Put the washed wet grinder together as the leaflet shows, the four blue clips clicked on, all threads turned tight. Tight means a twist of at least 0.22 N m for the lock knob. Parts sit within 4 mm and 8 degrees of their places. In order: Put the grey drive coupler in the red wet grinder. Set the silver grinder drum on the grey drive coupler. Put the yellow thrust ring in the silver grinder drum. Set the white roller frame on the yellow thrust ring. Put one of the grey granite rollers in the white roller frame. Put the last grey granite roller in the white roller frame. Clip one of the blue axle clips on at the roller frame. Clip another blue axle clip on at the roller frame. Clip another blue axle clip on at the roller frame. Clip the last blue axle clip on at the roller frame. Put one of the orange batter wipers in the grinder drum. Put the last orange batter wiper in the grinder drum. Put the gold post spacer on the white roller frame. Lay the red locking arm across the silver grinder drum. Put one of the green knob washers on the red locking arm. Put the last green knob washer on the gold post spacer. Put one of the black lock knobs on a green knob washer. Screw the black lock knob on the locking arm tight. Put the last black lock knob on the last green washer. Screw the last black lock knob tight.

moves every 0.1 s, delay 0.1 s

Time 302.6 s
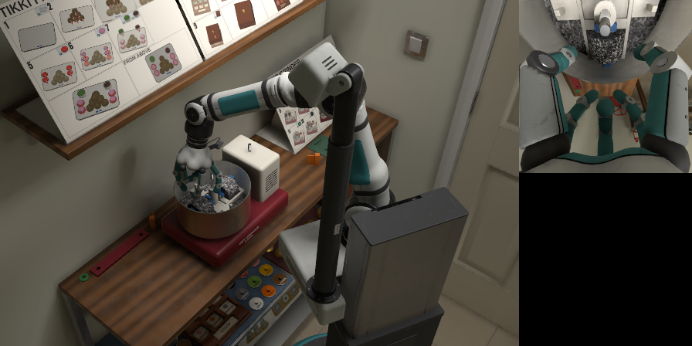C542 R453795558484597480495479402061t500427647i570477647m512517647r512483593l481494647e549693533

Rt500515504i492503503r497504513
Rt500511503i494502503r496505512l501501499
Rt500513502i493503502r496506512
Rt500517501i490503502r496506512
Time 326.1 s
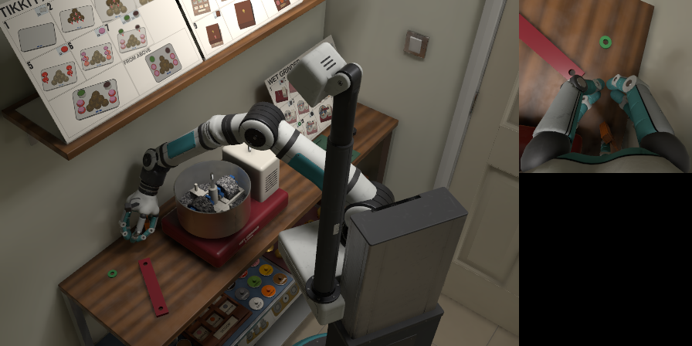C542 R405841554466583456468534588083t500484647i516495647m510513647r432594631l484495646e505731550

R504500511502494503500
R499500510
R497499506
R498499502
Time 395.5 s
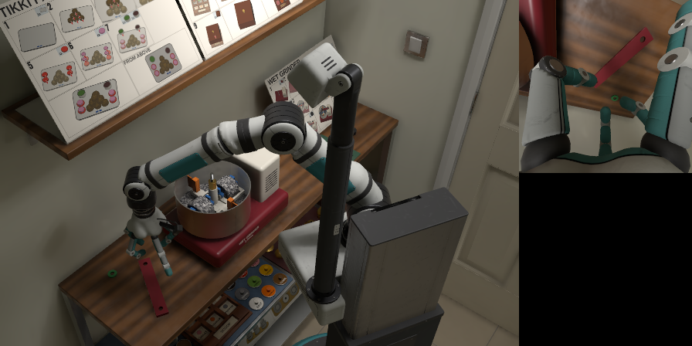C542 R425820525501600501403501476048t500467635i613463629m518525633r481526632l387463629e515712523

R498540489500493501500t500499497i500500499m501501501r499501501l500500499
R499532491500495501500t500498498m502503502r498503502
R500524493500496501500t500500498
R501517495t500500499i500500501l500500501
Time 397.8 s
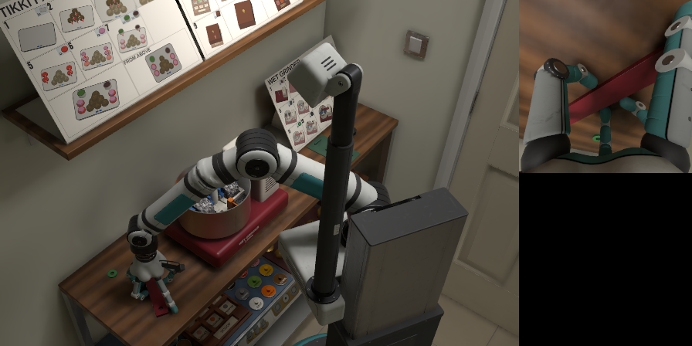C542 R423857517500600500408500461047t500468633i611464631m518525633r481525633l387463629e501728520

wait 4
R502499498
R502499496
hold
hold
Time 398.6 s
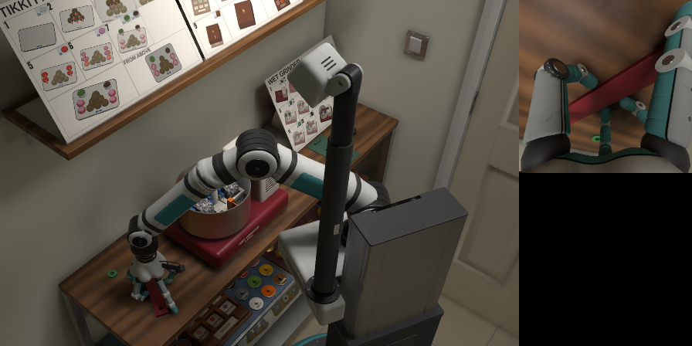C542 R423857517500600500408500461047t500468633i611464631m518525633r481525633l387463629e501728520

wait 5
Rt500503500m498497500r502497500
Rt500506500m497496500r503496500
Rt500509500m497496500r503496500
Rm497496500r503496500
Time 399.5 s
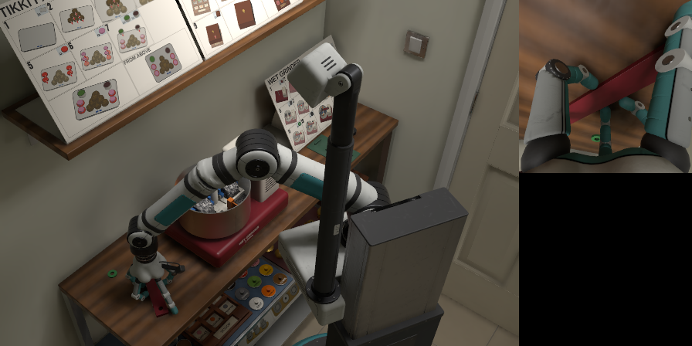C542 R423857516500600500408500461042t500471633i611464631m517524633r483524633l387463629e501728519

Rt500502499m500499499r501499499
Rt500507495i500500499m496494496r504494496l502501502
Rt500513490i497501502m493489491r507489491l505502504
Rt500517487i495502505m490486489r509486489l507502507
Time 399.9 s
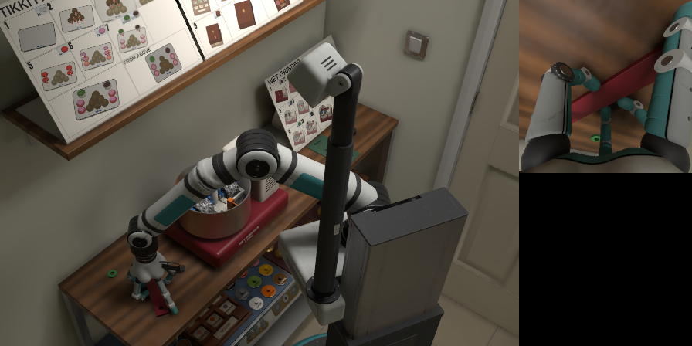C542 R423857516500600500408500461038t500475633i610464632m516523633r484523633l388464630e501728519

Ri495502504l506502505
R502499500i495501504m493485490r507485490l506502505
R501500500i495502504m495485491l506502505
Rt500517488i494502504m497485491r504485491l506502505
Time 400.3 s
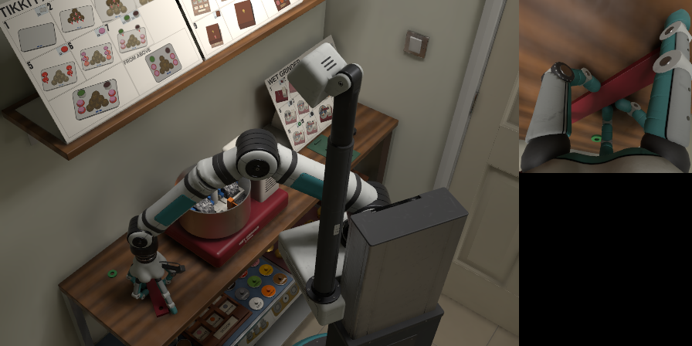C542 R423857516500600500408500461035t500475632i605466636m511523632r488523632l395466636e501728519

hold
R501500500
Ri494502504m498485492r503485492
Rt500516489i494502504
hold
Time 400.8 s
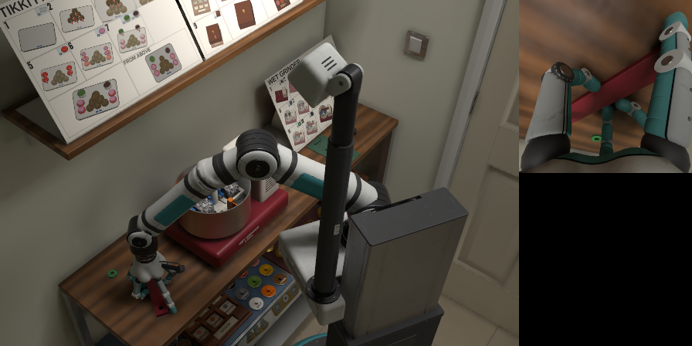C542 R423857517501600500408501461035t500475633i604467637m512523632r488523632l396466637e501728519

Ri494502504m499485492r501485492
hold
R501494500t500515489i494502504m501485492r500485492
R501484500m501485493r500485493
R502472500500501501500i493502504
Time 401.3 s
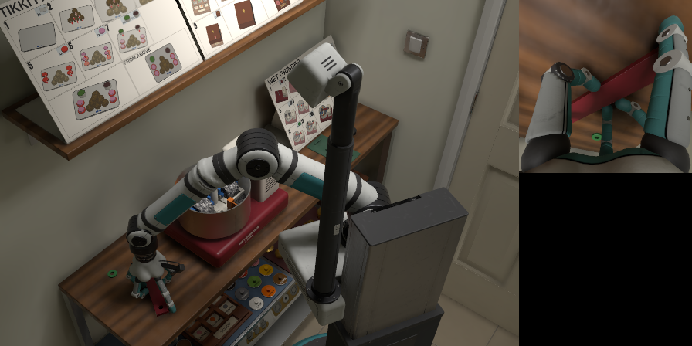C542 R423855516501600500408501461035t500475633i599468640m512522632r488522632l399467639e501728519

R502461501500502501500i494502503m502486493r499486493
R503454505500503500500i495501503
R504449510500505500500i495501502r498486493
R505447514500506500500
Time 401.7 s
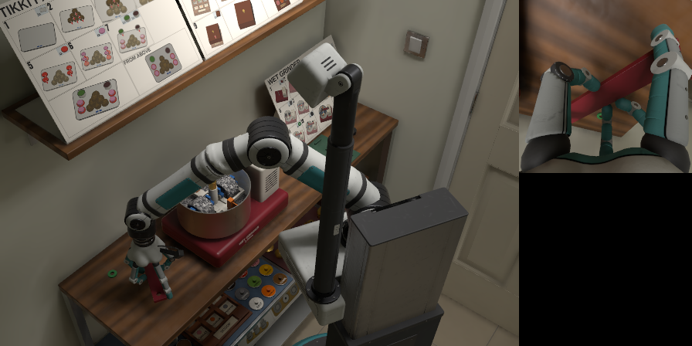C542 R424838518500600500406500465035t500474633i593470644m512522632r488522632l400468640e508719520

R506448518500507500500m502486494
R509450521500508500500
R511451524500509499500
R515454528500511499500i499501501m503486494r497486494
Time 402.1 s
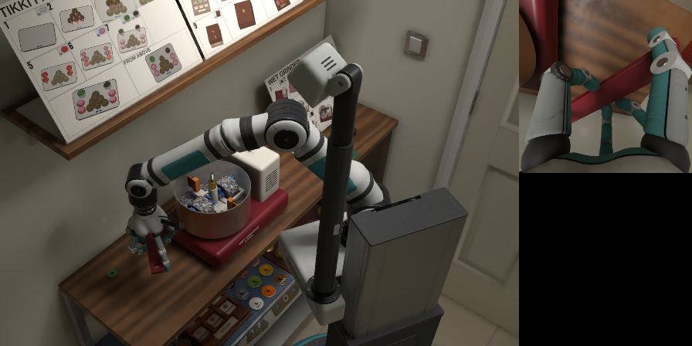C542 R427816526499600500403499476035t500474633i590470645m512522632r487522632l400468640e518709523

R519459531500512500500
R524465535500513500500
R528470537500515500500
R531476539501517499500m504486494r497486494
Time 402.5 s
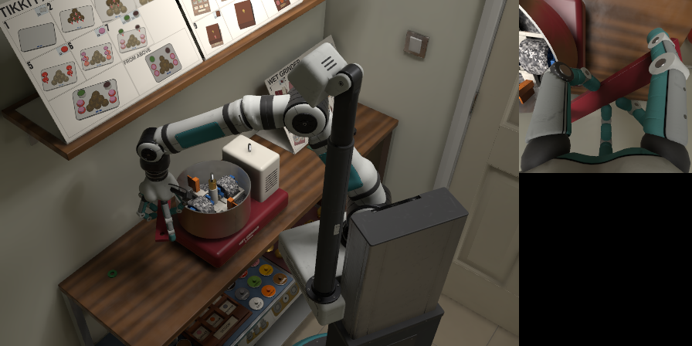C542 R435799541499600500400499495035t500474633i589471645m513521632r486521632l400468640e530702528

R533481540501518499500
R535485539500518499500
R536487539500518500500
R536490540501519500500
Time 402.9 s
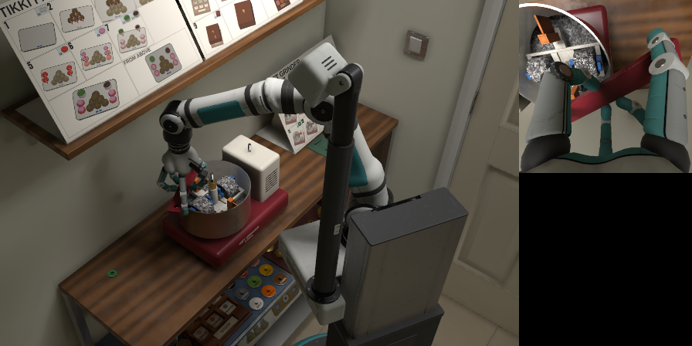C542 R450791558500600500403500522035t500474633i589471645m514521633r486521633l400468640e542696531

R537492540501519499500
R537496539501517499500
R537499538501516500500m504486494r496486494
R534501535501514500500
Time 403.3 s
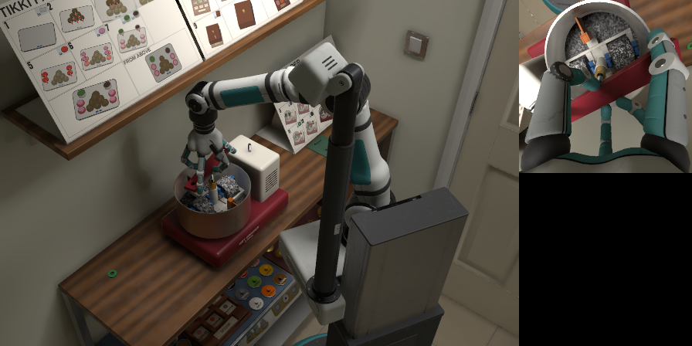C542 R465789576500600500412500548035t500474633i589471645m514521633r486521633l400468640e551693533

R530503530500511499500
R524504523500508499500
R518503517501505500500
R513502512501503500500
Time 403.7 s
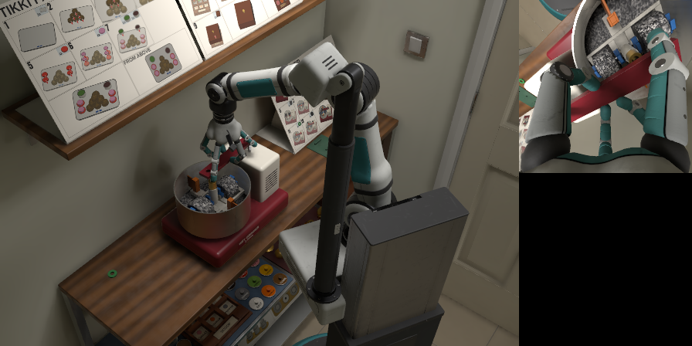C542 R477791588500600500421500561036t500474633i589471645m515521633r485521633l400468640e556692535

R509501507
R505500504500501499500
R503499501
hold
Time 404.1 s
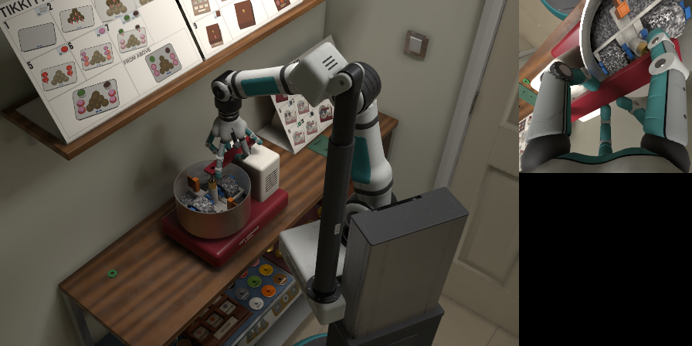C542 R480791592501600501422500563036t500474633i589471645m515521633r485521633l400468640e557692535

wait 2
Ri512496493m505486494r496486493l495498496
Ri514496492
Ri513496492l495498496
Ri510497492m502486493r498486493l495498496
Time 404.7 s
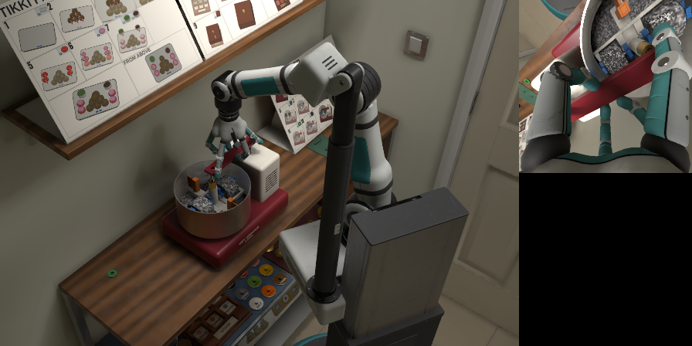C542 R480791592501600501422500563037t500473633i598468641m516521633r484521633l398467639e557692535

Ri508497493l495498496
Ri507498494m500486493r500486493l495499496
Rl495499495
Ri502499498r501486492l495499495
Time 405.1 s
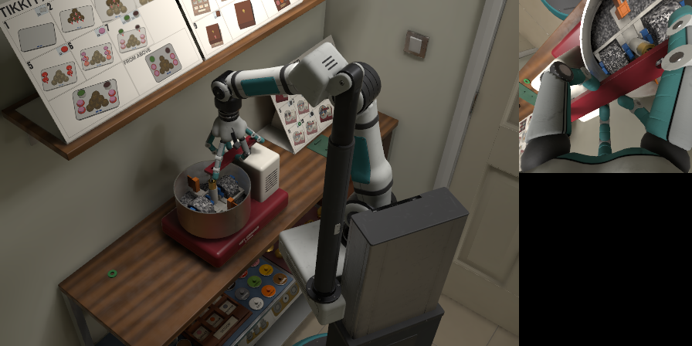C542 R480791592501600501422500563038t500473633i608465632m517521633r483521633l394465635e557692535

hold
hold
R501499500501500502500
R501500500503500504500
R501500500504500505500
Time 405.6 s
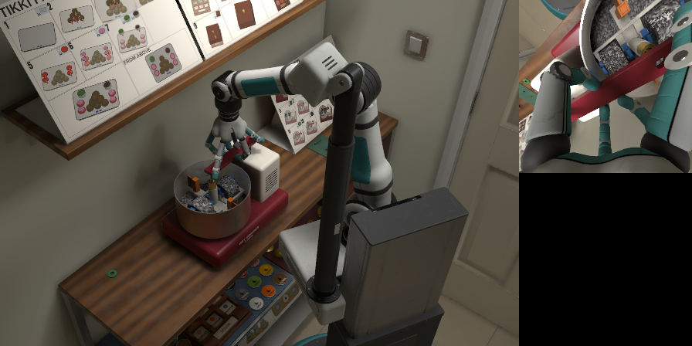C542 R480792592500600501422499563038t500473633i610464630m517521633r483521633l393466635e557692535

R501499500504500506500
R501500500503500505500
R501502500
R500503500
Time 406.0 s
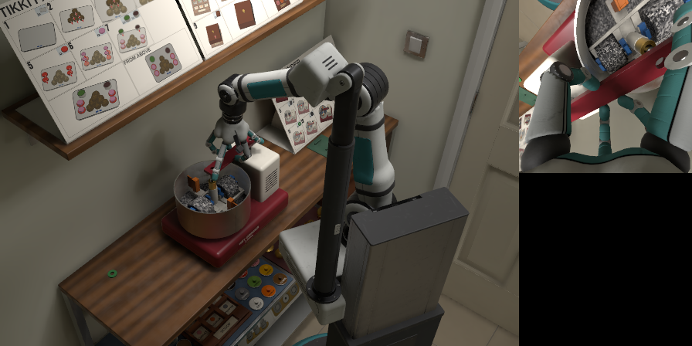C542 R480792592493600506423491563038t500473633i610464630m517521633r483521633l393466635e561691532

R501504499
R502504499
R502504499
R502499500
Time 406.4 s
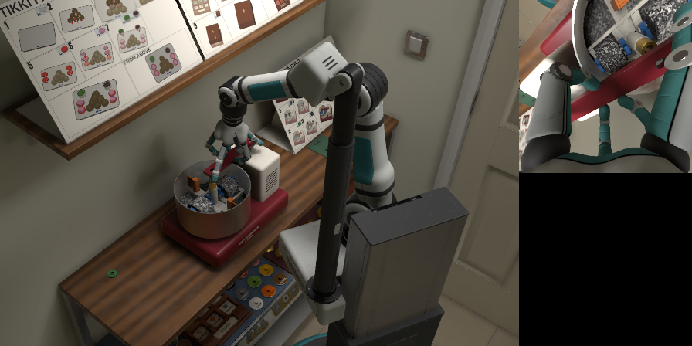C542 R479794592492599507423489563038t500473633i610464630m517521633r483521633l393466635e560691533

hold
R501499500
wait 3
R501499500
R501499501
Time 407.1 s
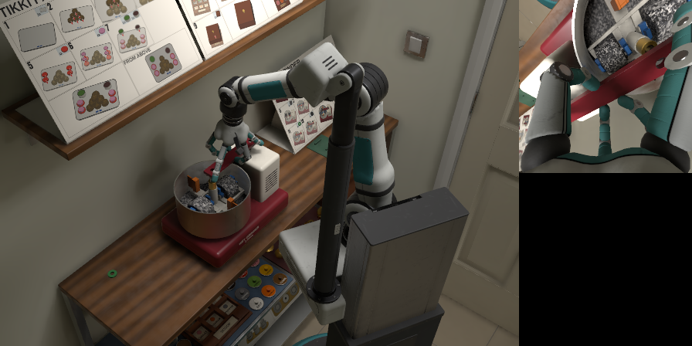C542 R479794592492599507423489563038t500473633i610464630m517521633r483521633l393466635e560691533

R500499500
R500499499
R501499498
R502499498
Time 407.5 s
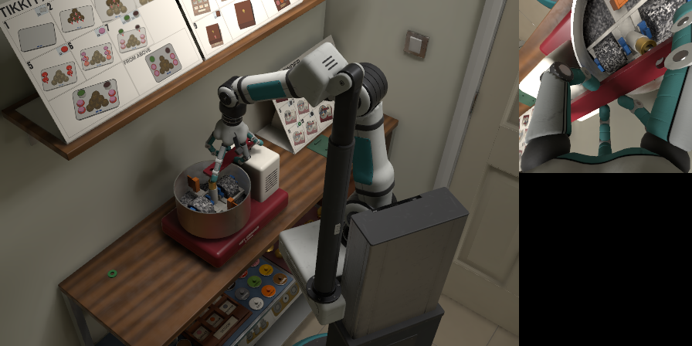C542 R479794592492599507423489563038t500473633i610464630m517521633r483521633l393466635e560691533

R503499498
R503499499
R503499500
R503499501
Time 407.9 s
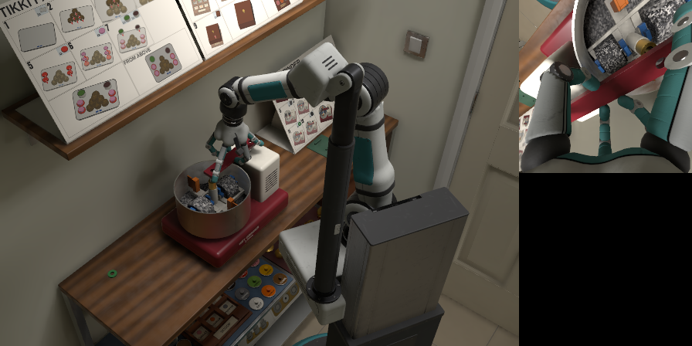C542 R479794592492599507423489563038t500473633i610464630m517521633r483521633l393466635e560691532

hold
R501500502
R500500501
R500500500
